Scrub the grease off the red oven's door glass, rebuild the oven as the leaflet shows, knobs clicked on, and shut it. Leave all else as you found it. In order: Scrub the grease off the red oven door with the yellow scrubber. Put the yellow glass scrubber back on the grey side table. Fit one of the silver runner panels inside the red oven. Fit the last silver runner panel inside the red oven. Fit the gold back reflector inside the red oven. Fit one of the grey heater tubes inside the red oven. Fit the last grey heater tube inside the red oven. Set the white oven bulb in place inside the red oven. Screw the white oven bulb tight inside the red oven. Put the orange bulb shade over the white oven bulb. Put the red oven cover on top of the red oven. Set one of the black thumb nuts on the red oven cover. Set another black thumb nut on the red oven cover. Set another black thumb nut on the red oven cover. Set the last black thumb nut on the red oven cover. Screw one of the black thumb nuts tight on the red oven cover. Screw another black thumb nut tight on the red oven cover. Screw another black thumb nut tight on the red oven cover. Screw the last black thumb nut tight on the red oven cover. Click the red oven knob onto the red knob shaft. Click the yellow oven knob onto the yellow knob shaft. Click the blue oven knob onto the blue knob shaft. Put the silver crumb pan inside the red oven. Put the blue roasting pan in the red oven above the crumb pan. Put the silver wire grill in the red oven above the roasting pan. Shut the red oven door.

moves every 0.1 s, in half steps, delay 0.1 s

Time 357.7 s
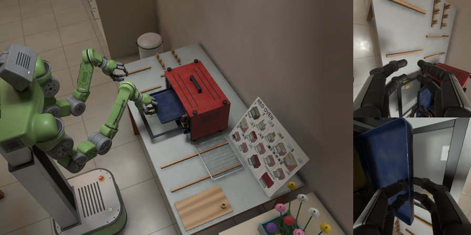C551 R459830535546586522421551466000t519494646i518507645m482507645r482493646e392819470 L409816593557579522573438529020t518518646i518482646m482482646r482518646e341826542

R581496531
R573498529
R560498523
R549498519
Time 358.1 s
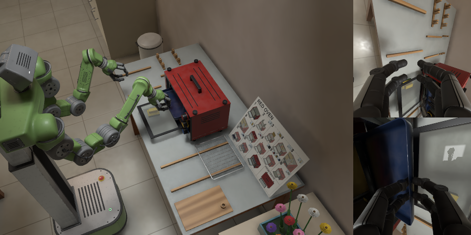C551 R476831542546586522420550466000t519494646i518507645m482507645r482493646e402812477 L409816593557579522573438529020t518518646i518482646m482482646r482518646e341826542

R546498517502500498500
R537502513
R526504509
R513506504
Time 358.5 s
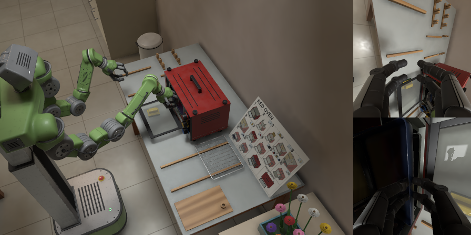C551 R487831546545586522420550466000t519494646i518507645m482507645r482493646e408806480 L409816593557579522573438529020t518518646i518482646m482482646r482518646e341826542

R504500501
hold
hold
R499496496502500498500
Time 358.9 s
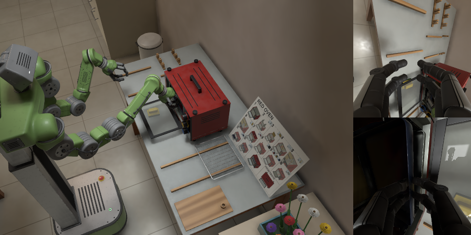C551 R488833547546586522420551467000t519494646i518507645m482507645r482493646e409805481 L409816593557579522573438529020t518518646i518482646m482482646r482518646e341826542

Rt500518490i500475487m500475486r500529482
Rt500501500i500499500m500499500r500501500
Rt500499500i500501500m500501500r500499500
Rt500499500i500501500m500501500r500499500
